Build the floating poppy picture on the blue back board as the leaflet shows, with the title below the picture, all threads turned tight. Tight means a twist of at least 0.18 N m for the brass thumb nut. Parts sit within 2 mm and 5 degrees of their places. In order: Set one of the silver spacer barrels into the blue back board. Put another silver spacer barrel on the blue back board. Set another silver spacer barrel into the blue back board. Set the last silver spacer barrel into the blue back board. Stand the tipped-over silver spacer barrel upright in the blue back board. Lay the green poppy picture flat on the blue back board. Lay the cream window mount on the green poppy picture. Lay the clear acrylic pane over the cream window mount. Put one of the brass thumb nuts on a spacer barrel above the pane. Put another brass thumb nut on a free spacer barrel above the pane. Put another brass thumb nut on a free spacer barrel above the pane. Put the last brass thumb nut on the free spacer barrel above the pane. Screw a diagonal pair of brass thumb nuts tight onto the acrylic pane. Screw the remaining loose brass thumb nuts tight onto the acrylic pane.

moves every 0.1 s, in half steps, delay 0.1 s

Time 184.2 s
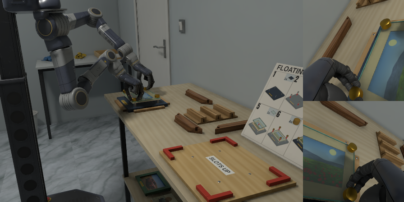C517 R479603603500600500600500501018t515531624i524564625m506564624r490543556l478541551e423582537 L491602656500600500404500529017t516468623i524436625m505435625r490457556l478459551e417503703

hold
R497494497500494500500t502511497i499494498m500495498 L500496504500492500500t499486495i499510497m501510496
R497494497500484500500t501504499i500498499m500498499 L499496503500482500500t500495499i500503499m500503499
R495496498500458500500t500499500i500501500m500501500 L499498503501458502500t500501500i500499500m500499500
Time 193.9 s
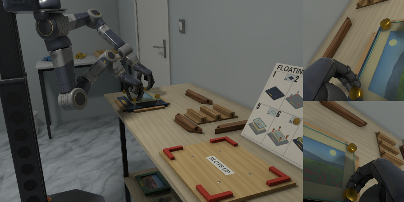C517 R479603604500600500600500500017t516531624i523563625m505563625r490543556l478542551e421583538 L491602656500600499405501530016t516468623i525438625m505436625r490458556l478458551e416505704

R497498497500494500500t501509498i499495499m500496499 L497498503501494502500t500492498i498506499m500505499r500499500
R497496497500488500500t500499500i500501500m500501500 L497496503501486502500t500501500i500499500m500499500r500501500
R497498497501466502500t499498500i499502500m500502500 L496498501501464502500t500502500i500499500m500499500r500501500
R497498499501440502500t499497500i500502500m500503500e466502500 L498498501500438500500t500503500i500498499m500498499e491564505
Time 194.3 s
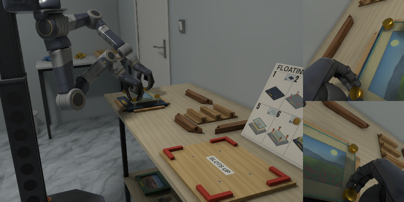C517 R479602603500600500600500508020t517529624i524565626m505564626r490543556l478542551e419583538 L491602656500600500403500523020t516469623i525435626m505433626r490458556l478458551e416506704

R497498499500424500500e426504524 L501498502502422499500m500500499
R499500498501416497500 L505498502502412499500t500501500
R500500500501408497500 L505496502501406497500e542552458
R500500500499400498500 L502498499501400497500i500502500m500501500e555544442
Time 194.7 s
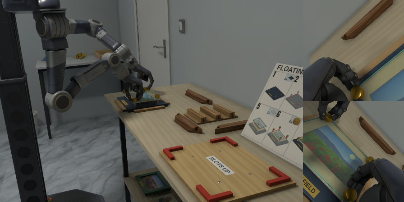C517 R479602604499600500579500562024t516527624i524566626m505567626r490543556l478542551e405584542 L491602657500600500406500465023t516471623i525433625m505432625r490458556l478458551e416519703

R501500497500396500500r500499502l500499501 L504500499500394500500
R502500495501392502500r500500503l500499503 L503500497500390500500i500501500e560538421
R500500496501390502500r500499502 L501498497500390500500
R499500498500390500500r500500502 L502498499500390500500e550526412
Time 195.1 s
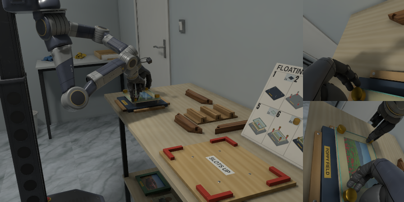C517 R479602603500600499511501599025t516527624i524566626m505567626r490542558l478541552e426580527 L492602657501600500460500408024t515473624i525435625m505433625r490458556l478458551e428528689

R498498501500390500500i500501500r500500502l501500502 L501500502501390502500t502497499
R497498503500392500500r500500502e616430518 L498498501501392502500
R497498503500394500500 L496498501500396500500
R499498503501420502500r500499501l500499501 L496498501500420500500t502497499
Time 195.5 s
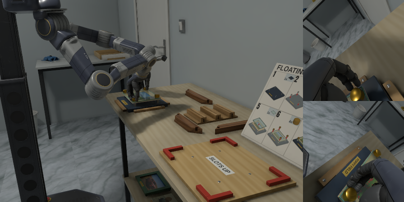C517 R480602603500600500434501576025t516527624i524567626m505567626r490542560l479540555e452566525 L492602657500600500541500409023t516472623i525435625m505433625r490458556l478458551e437533671

R497498503501462502500m501501500r500499501e535472523 L496500501500462500500
Rt499500500r500500502l500499502 Lt501497500
Rr500500502
R497498499r500500502l501499502
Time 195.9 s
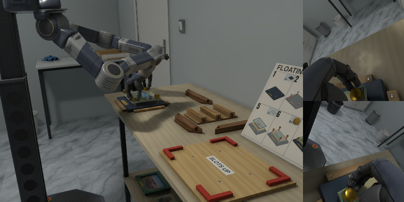C517 R479602604499600500417500555026t515527624i524567626m506567626r490541562l478539556e462559530 L492602657499600500563500423022t517471623i525435625m505433625r490458556l478458551e440534662

Rr500500502l501500502
Rt500504500i500495500m500495500r500499503l501500503 Lt498502501i499504500m501504500r500502510l501503509
R498500501500504500500i500494500 L496500501500504500500t498503501m501505500
R496502501499512498500t500504500i500494500m500494500l500500501 L496500501500512500500i499504500
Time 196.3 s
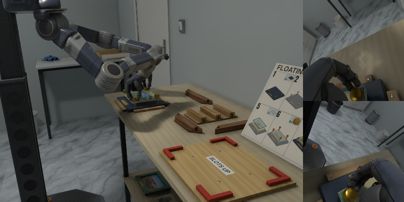C517 R480602603499600500417499556022t515528624i524565626m506566626r490541565l479539559e462559529 L492602657500600500563500422022t517472624i525436625m506435625r490460561l479460555e440534662

R498500501499528498500t500504499i499496499m500497499 L496500500500528500500t499495499m500502499l500500502e493494522
R499500498500548500500t502517495i498492497m500493497r500500498l500500498 L497500499499548498500t500482495i498506498m500506497r500499498l500500498
R499502498500574500500t504527490i498487495m499489494r500500497l501500497 L499500498500576500500t502471490i498511496m499511495r500500497
R497502499500596500500t504528489i498486495m499488494 L498500501500598500500t502470488i497514494m499513494l501500497e472488573
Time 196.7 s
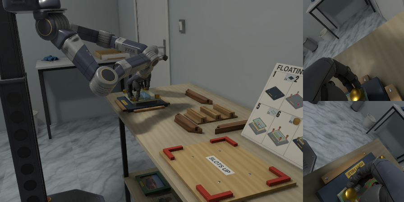C517 R480602603500600500436500577018t514530624i524563626m506563625r490540565l479539559e457562526 L492602657500600500538500408019t516471624i524438625m506437625r490460565l479461558e438533668

R496502500499608498500t504528489i497485495m499486494r500500497l501501497 L496498501500606500500t502471489i498515494m499514494r500500497l501499497
R496502500499610498500t505528489i497485495m500486494r500500497 L496498501500606500500r500500497e460478580
R496502501499608498500l500500498 L496500501500608500500l500500498e454472580
R498502501498608501500t507526490r500500497l500500498 L494498502500608500500t500472489r500500497l500500498
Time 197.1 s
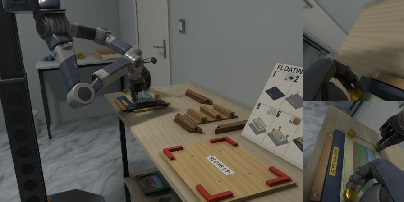C517 R479603603500600500511500599016t513531624i525562625m505563625r490540561l479540555e434575522 L492602656500600500460500408016t518470624i524439625m505438624r490460561l479460555e431530684

R498500501500606500500t507525491i497487496m500487495l500500498 L494498502498606501500e441460576
R497500499499604498500t507522492i497489496m500489495r500501497l500501498 L494500502498604501500t498475490i497514495m501511495r500499497l500499498
R496500500497594499500t506521493m500490496l500501498 L494500502500594500500t498476491l500499498e449460552
R496500500498584501500t506519494i497490497m500492496e502500506 L494500502500582500500t497477491i497514495
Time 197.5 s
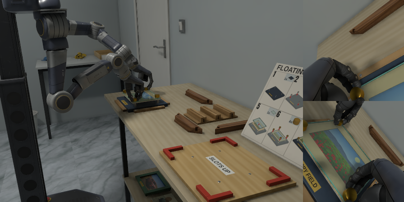C517 R479603603499600501579500562017t513530624i525562625m506563625r490540558l479540553e407584540 L492602656500600500406500465016t518469624i525438625m506437625r490460558l479460553e419522700

R495500498498576501500t507518494i497491497r499501499 L496500501500576500500t497478492r500499499l500499499
R497500497497568499500t508517495l500501499 L496500501498566501500e498442507
R499500496499560498500t508518495i498490497m499489496 L494500502498556501500
R499500496500538500500t508521493i498489496m499487495r500501499 L497498503500536500500r499499499l500499499
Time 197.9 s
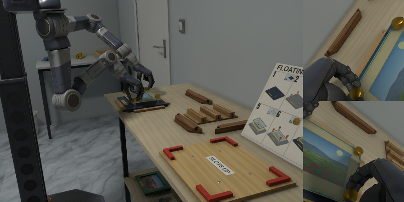C517 R479603604500600500599500513018t513530624i524562625m507564625r490541557l478541552e415583538 L492602656500600500402500519017t518468624i524437625m506436625r490459557l478459552e414511705

R499498496500516500500t508522492
Rt509522492m499488495r500501499
Rr500501499
Rt508518494i498491497m499490496 Lt497481493i497514495m499512495r500499500
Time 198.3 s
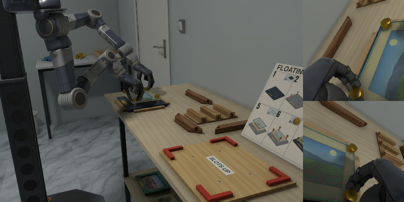C517 R479603604500600500600500501017t513531624i525562625m507564625r490542556l478542551e421583538 L492602657500600500404500529017t518468624i524437625m506436625r490458556l478458551e416505704

R497498497500494500500t503508498i499496499m500496499 L496498501500494500500t498492498i499506499m500505499
R497498497500486500500t499499500i500501500m500501500r500499500 L496498501500486500500t500501500i500499500m500499500r500501500
R496500495499464503500t499498500i500502500m500502500e489500498 L496498501501462502500t501502500i500498500m501498500r500501500e492540507
R497500497499438503500t499497500i500503500m500503500e424508514 L498500501501436502500t501503500i500497500m500498500
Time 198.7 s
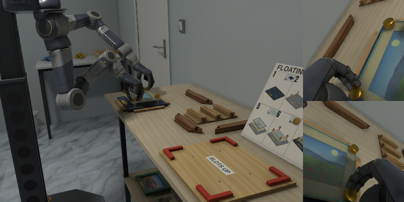C517 R479602604500600500600500509020t514529624i525563626m506565626r490542556l478542551e419583537 L491602657500600500402500522020t517469624i525435626m506434626r490458556l478458551e415507705

R497500497502424499500m500503500 L503498501500422500500m500500499
R498500501502418499500 L503498501501414497500t500502500e526560473
R501500502502412499500 L503498501501408497500i499501499e544546458
R504500499502404499500e573492440 L504498499500404500500
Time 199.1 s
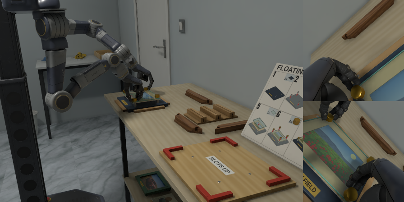C517 R479602603499600499578501562025t513527624i525566626m506568626r490542556l478542551e405584542 L491602657500600500407500464024t518472624i525432626m506432625r490458556l478458551e416520703

R501500497502396499500i500501500r500500501l500500501 L504498499500398500500m500501500
R499498496503422501500t501500500i499501500m500499500r500499502l500498502 L500500496502420499500
R497498499503464501500 L499500496503462501500e525510469
Rr500499502l501499502 Li501499500l500500501
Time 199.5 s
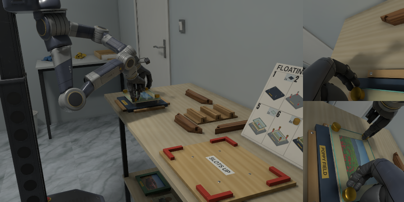C517 R480602603500600500527500596026t513527624i524567626m506568626r490541557l478540552e423581528 L492602656500600500445500416024t518473624i524434625m506433625r490458556l478458551e426528691

R494498502r500500502 L497496503t499500500i500499500r500501504l500501501
Rr500500503l501500502
Rt501500500r500500504 Lr500500503l500500501
Rr500500504 Lt499500500r500500502l500500501
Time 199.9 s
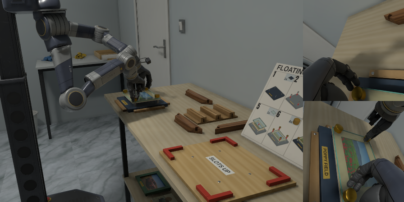C517 R479602603500600500526500597026t514527624i524567626m506567626r490541560l479540554e424580528 L492602657500600500447500415025t517473624i524433625m506433625r490459559l478459552e428528690

R499500498r500500504l500500502 L500500496r500500501l501500501
Rr500500502 Ll501500501
Rr500500502 L499498498l500500501
R497498499r500500502l500500502 Lt499501500r500500502l500501502
Lm500499500r500500504l501502504
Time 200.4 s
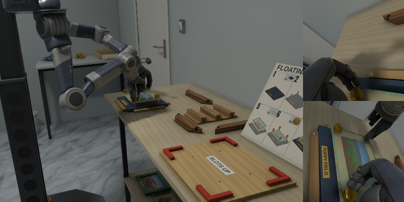C517 R479602603500600500526500597026t515527624i524567626m506567626r490541565l479540557e424580528 L492602656500600501446500416025t517473624i524433625m506433625r490459561l478459553e428528690

Rt500502501i500496500m500496500l500499503 Lt499498500i500502500m500502500r500500505l501502506
R497500499t500510501i500494500m500494500 L498500501t499490500i500510500m500510500
R497502499t500510500i500494500 L498502501t500495499i499502499m500502499
R497502499500504500500t501502499i499497499m500498499 L497502499499504498500t501486496i499505498m500506497r500500498l500500498
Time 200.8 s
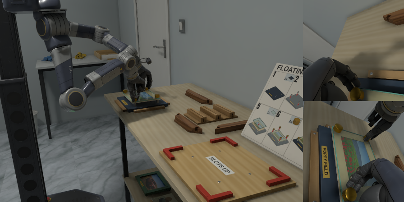C517 R479602603500600501526499596020t514529625i524565626m506564626r490541566l478539560e424580528 L492602656500600501446500416020t515471624i524437625m506436626r490459566l479461559e428528689

R497502499498510501500t502511496i498493498m500494497r500500499l501500499 L497502499500510500500t502476491i498507497m499509495r500500497l501500497
R497502499498526501500t503523491i498487495m499488494r500500497l501500497 L497500499500526500500t502475490i498511497m499512495
R497502499500546500500t504532487i497483494m499484493 L498500501500546500500t502475490m499513495r500500497l501499498e476482533
R497502499500572500500r500500497 L498500501500572500500t502475490i498511496r500500497l501499498
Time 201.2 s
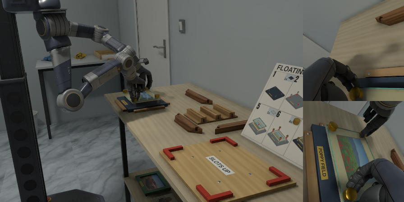C517 R479603603500600500540500592018t514531624i524563625m506564625r490541564l479539558e421582530 L492602656500600500435500424017t517468623i523437625m505436624r490460563l479461557e426527692

R497500499498594501500r500500497l501501497 L498500501500594500500t500475490l500500498e448464559
R499500498497596499500t510530488m499484493 L498500501498594501500t498476490i499512496m501511495r500500497l500500498
R500502496497586499500t514530488r500500497 L496500501498584501500e461456538
R500502494498578501500t517530487r500500497l500500498e555498470 L496500500500576500500t494476490r500499497l500499498
